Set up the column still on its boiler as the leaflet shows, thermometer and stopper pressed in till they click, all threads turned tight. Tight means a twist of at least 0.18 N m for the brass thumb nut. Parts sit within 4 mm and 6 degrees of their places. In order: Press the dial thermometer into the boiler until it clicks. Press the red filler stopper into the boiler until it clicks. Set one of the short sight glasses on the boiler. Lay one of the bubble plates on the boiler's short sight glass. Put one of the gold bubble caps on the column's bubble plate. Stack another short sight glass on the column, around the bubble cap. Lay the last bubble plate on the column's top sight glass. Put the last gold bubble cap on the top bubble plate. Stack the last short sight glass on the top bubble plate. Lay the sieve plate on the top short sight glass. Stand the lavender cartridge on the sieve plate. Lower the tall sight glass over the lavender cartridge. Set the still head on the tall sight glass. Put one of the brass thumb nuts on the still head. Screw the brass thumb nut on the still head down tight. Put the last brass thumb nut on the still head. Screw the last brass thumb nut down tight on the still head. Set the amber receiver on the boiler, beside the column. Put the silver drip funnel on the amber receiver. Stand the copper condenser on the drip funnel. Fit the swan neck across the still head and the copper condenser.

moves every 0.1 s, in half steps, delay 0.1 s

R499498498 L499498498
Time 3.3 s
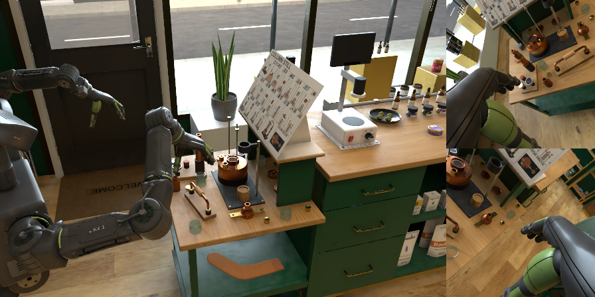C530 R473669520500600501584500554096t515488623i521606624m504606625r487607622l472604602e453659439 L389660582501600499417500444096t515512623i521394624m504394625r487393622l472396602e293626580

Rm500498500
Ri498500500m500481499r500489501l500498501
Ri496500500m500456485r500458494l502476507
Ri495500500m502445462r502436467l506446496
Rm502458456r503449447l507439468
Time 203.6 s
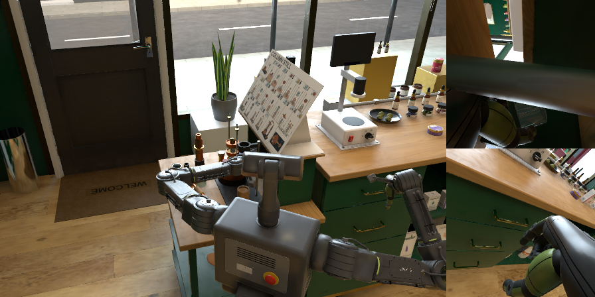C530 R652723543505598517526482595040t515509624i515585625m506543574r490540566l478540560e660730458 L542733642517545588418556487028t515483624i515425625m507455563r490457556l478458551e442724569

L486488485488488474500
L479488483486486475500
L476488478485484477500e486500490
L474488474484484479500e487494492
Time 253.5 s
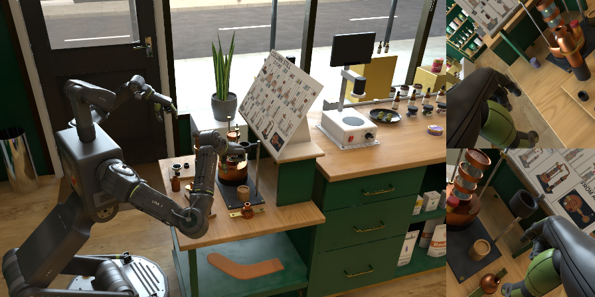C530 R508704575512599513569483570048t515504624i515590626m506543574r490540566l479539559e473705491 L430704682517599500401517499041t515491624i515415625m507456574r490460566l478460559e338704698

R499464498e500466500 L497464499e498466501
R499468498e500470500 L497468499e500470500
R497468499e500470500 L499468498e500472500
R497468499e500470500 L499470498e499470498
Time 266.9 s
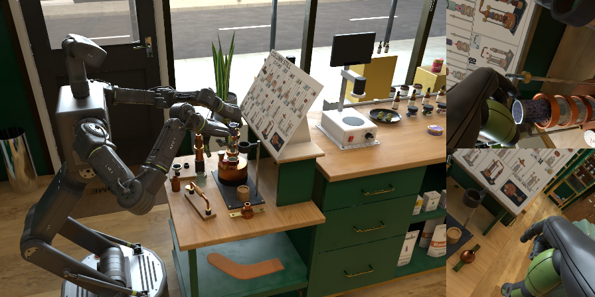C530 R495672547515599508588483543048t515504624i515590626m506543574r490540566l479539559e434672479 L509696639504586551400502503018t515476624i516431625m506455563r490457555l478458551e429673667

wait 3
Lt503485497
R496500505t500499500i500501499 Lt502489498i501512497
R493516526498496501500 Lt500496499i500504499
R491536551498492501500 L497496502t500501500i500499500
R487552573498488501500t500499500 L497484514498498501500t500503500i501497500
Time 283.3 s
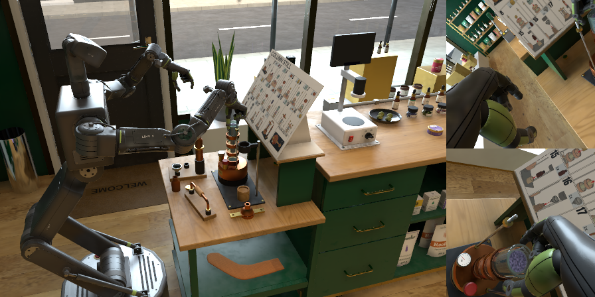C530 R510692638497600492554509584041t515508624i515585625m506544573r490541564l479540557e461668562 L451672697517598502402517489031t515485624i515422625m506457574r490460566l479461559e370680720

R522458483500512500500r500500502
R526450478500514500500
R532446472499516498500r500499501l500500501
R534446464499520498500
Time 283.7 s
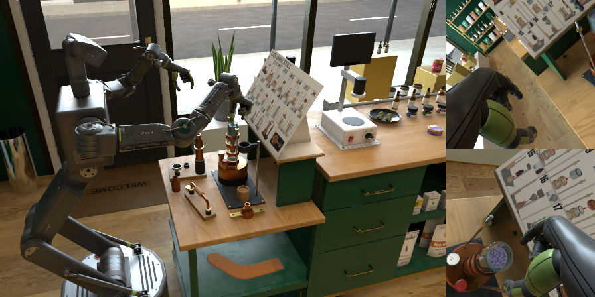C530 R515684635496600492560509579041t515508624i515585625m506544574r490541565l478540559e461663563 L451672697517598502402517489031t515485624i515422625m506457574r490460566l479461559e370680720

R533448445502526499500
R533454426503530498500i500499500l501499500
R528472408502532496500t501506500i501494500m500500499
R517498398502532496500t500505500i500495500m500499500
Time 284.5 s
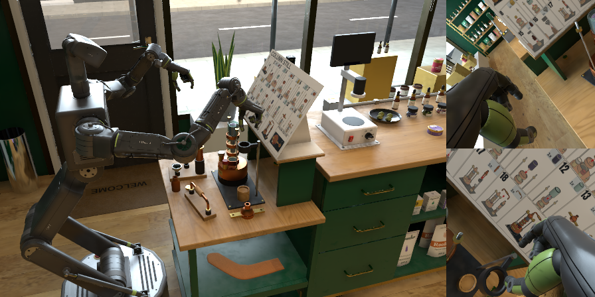C530 R525681599499600498590502544030t515515624i515577625m506544575r490540566l479539559e464668535 L452672696517598502402517489031t515485624i515422625m506457574r490460566l479461559e370680720

R496570421502528496500t500504500e480556429
R496578431502528496500t500504500i500497500e476554437
R493588442502528496500t500501500i500499500e475550447
R494594451502528496500t500507499i500492499m500500498r500500499l500500499e473552458
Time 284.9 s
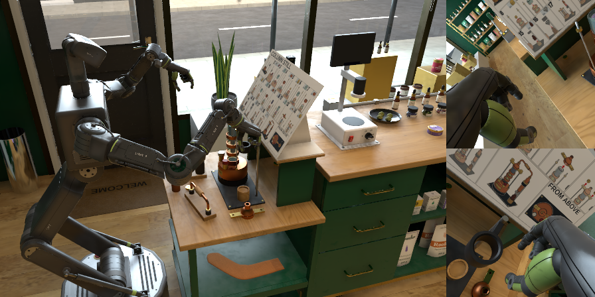C530 R524698584502600500597498524025t515519624i515574625m506543575r490540566l479539559e459680520 L451672696517598502402517489031t515485624i515422625m506457574r490460566l479461559e370680720

R494596461501526497500t500503500i500497500m500500499r500501500l500501500
R494598468501526497500t501510498i501490498m500500498r500501498l500501499
R493600474502526499500t500498501i500504501m500500501r500500501l500500501
R495600477500526500500
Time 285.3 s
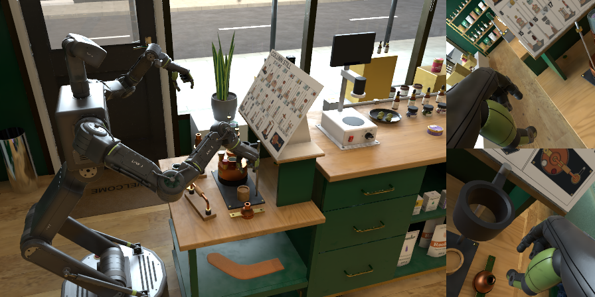C530 R523717577504600500600496506015t516525623i516567624m506543573r490541565l479540559e454689516 L451672696517598502402517489031t515485624i515422625m506457574r490460566l479461559e370680720

R497598481500524500500
R497592485501524502500t500498500
R498576489499520503500e489524512
R497558492499514503500
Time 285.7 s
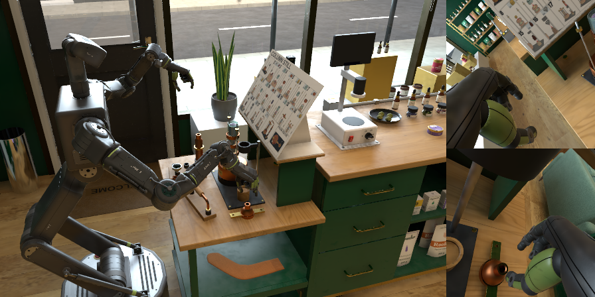C530 R523740573502600500599498487023t515521624i515573626m506543574r490540566l479539560e449699517 L452672696517599502402517489031t515485624i515422625m506457574r490460566l479461559e370680720

R498528494500508500500
R498510497
hold
hold
hold
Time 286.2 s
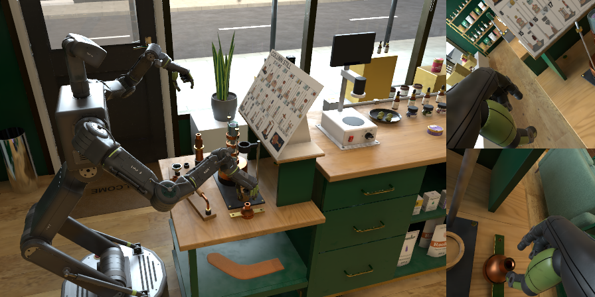C530 R523744573502600499599498483023t515521624i515573626m506543574r490540566l479539560e448700518 L451672696517598502402517489031t515485624i515422625m506457574r490460566l479461559e370680720

hold
R498496501
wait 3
R501520494501506502500
R502542492502510503500
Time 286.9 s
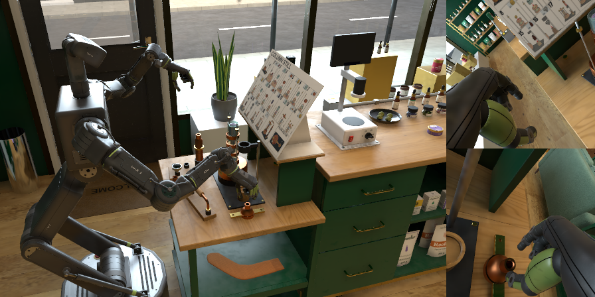C530 R523744573502600499598498483023t515521624i515573626m506543574r490540566l479539560e448701518 L451672696517598502402517489031t515485624i515422625m506457574r490460566l479461559e370680720

R499548491501512504500
R498536494501510502500
R498520497
hold
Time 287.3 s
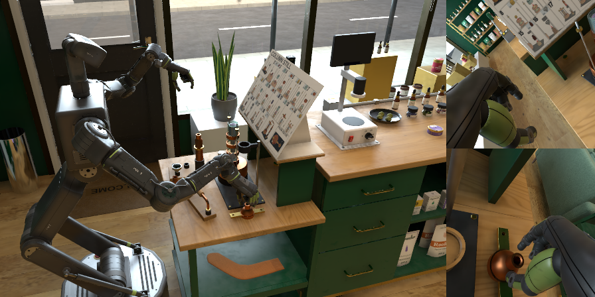C530 R523753572500600500597500476023t515521624i515573626m506543574r490540566l479539560e447703521 L452672696517599502402517489031t515485624i515422625m506457574r490460566l479461559e370680720

hold
Rt500505500i500494500
hold
Rt500505500i500494500
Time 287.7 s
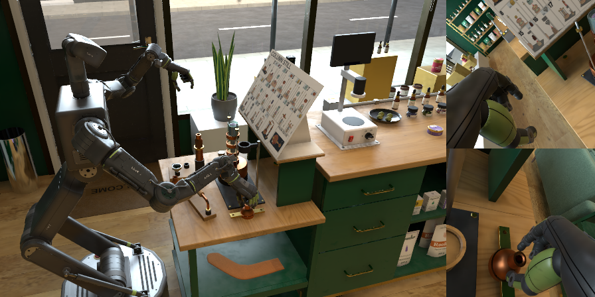C530 R523754572500600500597500475017t515524624i515569626m506543574r490540566l479539560e447704521 L451672696517598502402517489031t515485624i515422625m506457574r490460566l479461559e370680720

Rt500504500i500494500
Rt500504500i500494500
Rt500504500i500494500
Rt500504500i500498499
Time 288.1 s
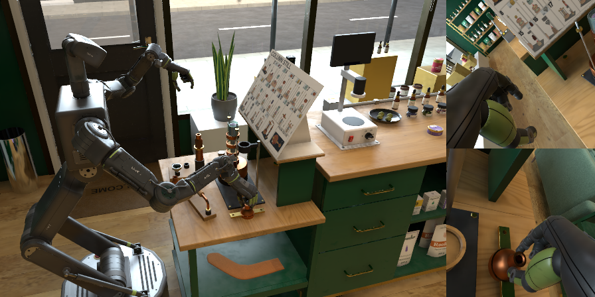C530 R523754572500600500597500475011t515528625i515564626m506543574r490540566l479539560e447704521 L451672696517598502402517489031t515485624i515422625m506457574r490460566l479461559e370680720

R499498498t500504499i501493498
Rt501510497i502487496m500500498r500500498l500500498
Rt501517495i503481494m500500497r500500497l501500497
Rt502518494i503480493m500500497
Rt502519494m500500497r500500497l501501497
Rm500500497r500500497
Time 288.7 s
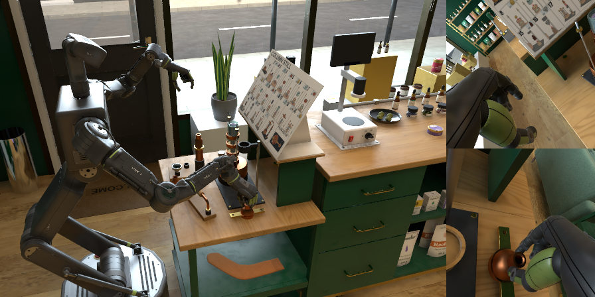C530 R523754572500600500597500475009t515529624i516562625m506544571r490540563l479539556e447704521 L452672696517598502402517489031t515485624i515422625m506457574r490460566l479461559e370680720

Rm500500497r500500497l500500498
Rm500500497r500500497l500500498
R497494499
R491478501500498500500m500500497r500501497l500501498
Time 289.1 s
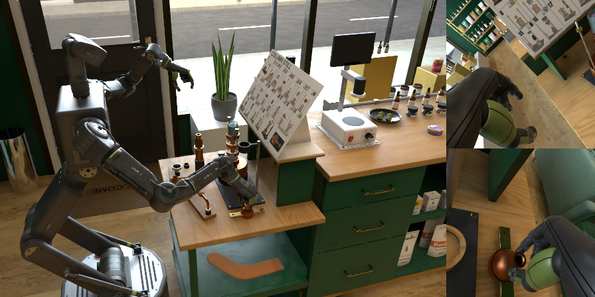C530 R523754572500600500597500475009t515529624i516562625m507544567r491540560l479540554e447704521 L452672696517598502402517489031t515485624i515422625m506457574r490460566l479461559e370680720

R483456504500492500500
R467438512501482497500m500500497l500501498
R450428518501472494500m500500497r499501498
R441422524502468496500e499478458
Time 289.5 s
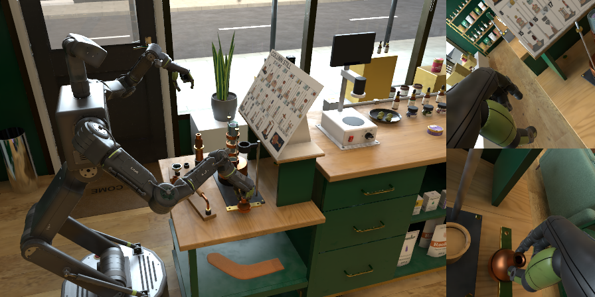C530 R517743575502600501599498488009t516529624i516562625m507544564r490541557l479541552e446702515 L452672696517599502402517489031t515485624i515422625m506457574r490460566l479461559e370680720

R443420525502466496500
R445422529503464498500m500501499r500502499l500501499
R449422531502464499500
R455420534502464499500
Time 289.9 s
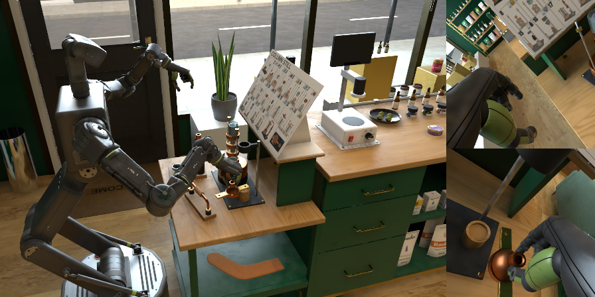C530 R505727581504600503599496513009t516529624i516562625m507545562r490543556l478542551e446697508 L451672696517599502402517489031t515485624i515422625m506457574r490460566l479461559e370680720

R457420537503464501500
R464422540503464501500
R468422542503464501500
R475424545501464502500
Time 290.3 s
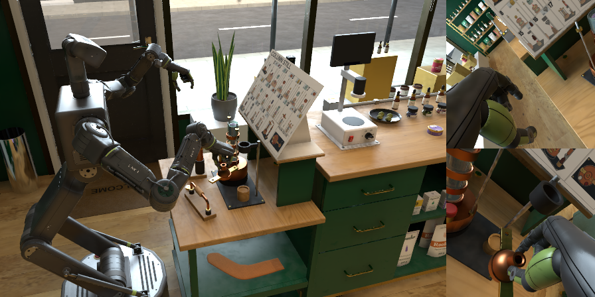C530 R497711590503600505592495539009t516529624i516562625m507545562r490543556l478542550e450692510 L452672696517599502402517489031t515485624i515422625m506457574r490460566l479461559e370680720

R478424547501464502500
R485424550501466502500e531460537
R489426553501466502500
R493426555500464500500
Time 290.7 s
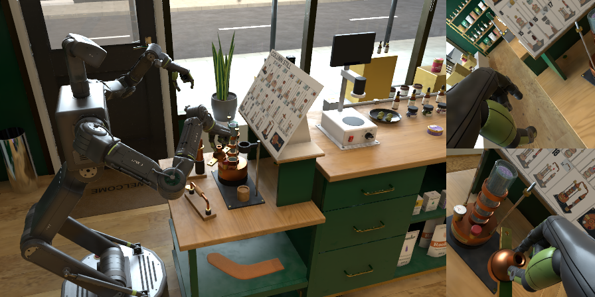C530 R494695601500600505579496562009t516529624i516562625m507545562r490543556l478542550e457684518 L452672696517599502402517489031t515485624i515422625m506457574r490460566l479461559e370680720

R498428556498464501500
R505430559498466501500
R510432563498466501500
R515438564500464500500
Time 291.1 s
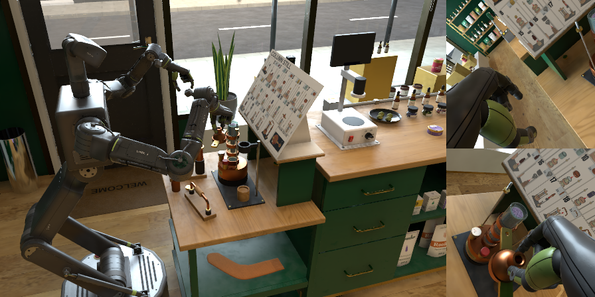C530 R495681614498600503560498580009t516529624i516562625m507545562r490543556l478542550e462674532 L452672697517599502402517489031t515485624i515422625m506457574r490460566l479461559e370680720

R522442567499464498500
R533452569499466498500
R541462566498468497500
R543474558498472497500
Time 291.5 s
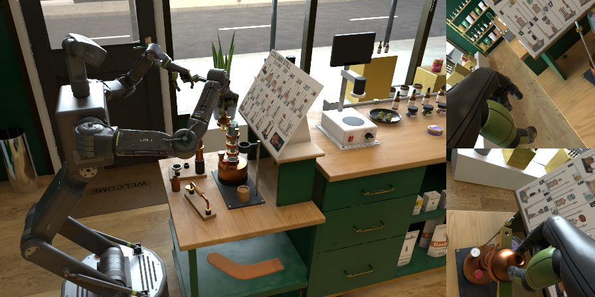C530 R500672628497600502539500592009t516529624i516562625m507545562r490543556l478542550e464665545 L451672697517599502402517489031t515485624i515422625m506457574r490460566l479461559e370680720

R540486548498478497500
R531498533499486496500
R519504519499492496500
R510504505501496497500
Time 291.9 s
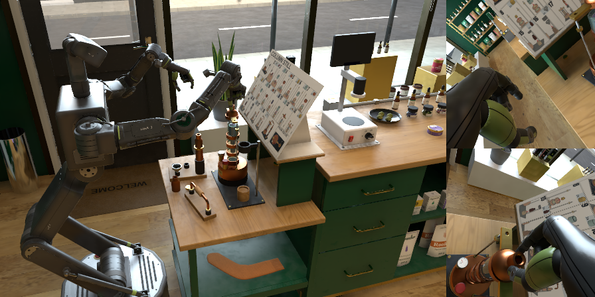C530 R509671638499600499524501597009t516529624i516562625m507545562r490543556l478542550e461654563 L451672697517599502402517488031t515485624i515422625m506457574r490460566l479461559e370680720

Rt500518494
hold
hold
hold
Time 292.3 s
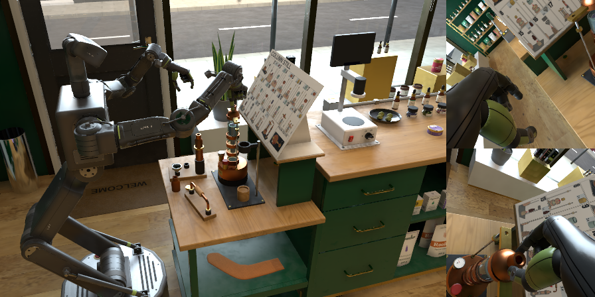C530 R509671638500600500524500597009t515529624i516562625m507545562r490543556l478542550e461654564 L452672696517598502402517489031t515485624i515422625m506457574r490460566l479461559e370680720

hold
R497496495
R496496493
hold
